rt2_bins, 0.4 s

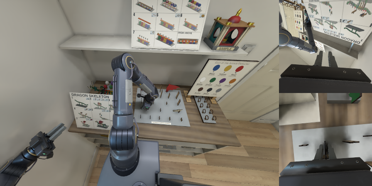R -21 -522 39, 32 -1 -95, -1 -100 0, 16. L 398 -231 271, -56 -82 14, 82 -57 -8, 18. Base. Head -86 49. Camera -22 -80 761, 5 -65 -76, -100 -7 0

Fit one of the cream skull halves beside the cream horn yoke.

0 128 128 123 128 128 128 255 128 128 128 128 128 128 213 128 128 128 128 128
